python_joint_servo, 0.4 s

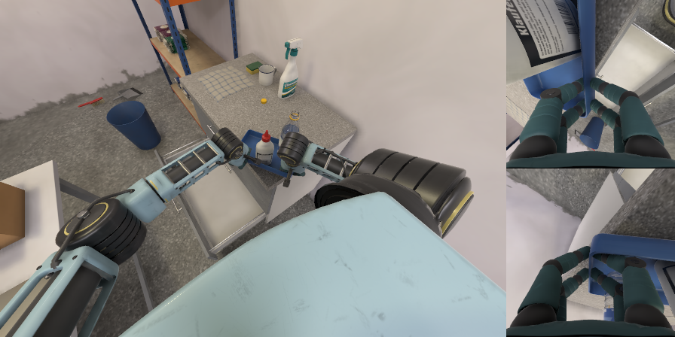R joints -27 44 1 138 17 -106 -7, 294 -367 900, 8 -36 -93, 84 53 -13, 0, tips 18 -4 129, 19 8 127, -19 5 130, -19 -7 129. L joints 64 -15 -90 61 -129 61 -159, 452 -228 901, 27 -33 -90, -43 80 -42, 0, tips 19 6 130, 19 -7 131, -19 -7 131, -19 6 130. Torso joints 774. Camera 110 -43 1459, 42 -30 -86, -57 -82 0
right.servo_j([-0.479, 0.766, 0.013, 2.414, 0.302, -1.852, -0.127])
right.gripper.move(0.000)
right.move_thumb(0.018, -0.004, 0.129)
right.move_index(0.019, 0.008, 0.127)
right.move_middle(-0.019, 0.005, 0.130)
right.move_ring(-0.019, -0.007, 0.129)
left.servo_j([1.110, -0.266, -1.578, 1.064, -2.245, 1.066, -2.777])
left.gripper.move(0.000)
left.move_thumb(0.019, 0.006, 0.130)
left.move_index(0.019, -0.007, 0.131)
left.move_middle(-0.019, -0.007, 0.131)
left.move_ring(-0.019, 0.006, 0.130)
torso.move(0.774)

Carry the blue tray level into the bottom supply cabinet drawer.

right.servo_j([-0.211, 0.757, -0.185, 2.406, 0.301, -1.992, -0.158])
right.move_thumb(0.018, 0.016, 0.117)
right.move_index(0.019, -0.024, 0.104)
right.move_middle(-0.019, -0.030, 0.102)
right.move_ring(-0.019, 0.029, 0.100)
left.servo_j([1.134, -0.047, -1.541, 1.380, -2.317, 1.190, -2.550])
left.move_thumb(0.019, -0.020, 0.113)
left.move_index(0.019, 0.030, 0.101)
left.move_middle(-0.019, 0.030, 0.101)
left.move_ring(-0.019, -0.029, 0.102)
